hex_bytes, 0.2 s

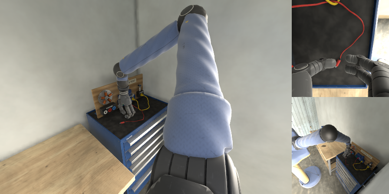R -148 540 749, 0 100 1, 71 1 -70, 23, tips 0 -23 158, 15 22 160, -15 23 159. Base. Head -64 27. Camera 603, 0 46 89, 100 0 0

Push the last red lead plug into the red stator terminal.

7427F47F58027FE9E7EB68008088038007E78018007EF801800800800800800
